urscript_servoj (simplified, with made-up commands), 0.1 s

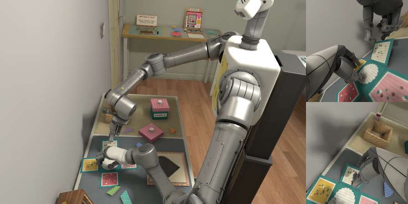R joints 70 7 -74 71 -132 88 -25, 576 150 57, 15 45 -88, 34 -86 -38, 12, tips 17 32 122, 18 73 124, 7 47 80, -11 44 72. L joints 10 54 -58 112 -36 -53 96, 546 266 27, 46 0 -89, -89 0 -46, 25, tips 15 -31 134, 25 -72 136, 6 -72 135, -11 -72 131. Torso joints 784. Camera 227 918 852, 16 -81 -56, -97 -24 7
right: servoj([1.2251, 0.1221, -1.2989, 1.2368, -2.3039, 1.5433, -0.4370])
right: rq_move(226)
right: set_thumb([0.017, 0.032, 0.122])
right: set_index([0.018, 0.073, 0.124])
right: set_middle([0.007, 0.047, 0.080])
right: set_ring([-0.011, 0.044, 0.072])
left: servoj([0.1756, 0.9508, -1.0195, 1.9575, -0.6299, -0.9197, 1.6815])
left: rq_move(194)
left: set_thumb([0.015, -0.031, 0.134])
left: set_index([0.025, -0.072, 0.136])
left: set_middle([0.006, -0.072, 0.135])
left: set_ring([-0.011, -0.072, 0.131])
set_torso([0.784])

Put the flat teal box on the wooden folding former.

right: servoj([1.1802, 0.1624, -1.2214, 1.2851, -2.2706, 1.4755, -0.4627])
right: rq_move(233)
right: set_thumb([0.016, 0.031, 0.122])
right: set_index([0.018, 0.066, 0.123])
right: set_ring([-0.011, 0.044, 0.071])
left: servoj([0.1730, 0.9445, -1.0202, 1.9464, -0.6372, -0.9132, 1.6885])
left: rq_move(171)
left: set_thumb([0.013, -0.021, 0.135])
left: set_index([0.025, -0.071, 0.135])
left: set_middle([0.006, -0.071, 0.135])
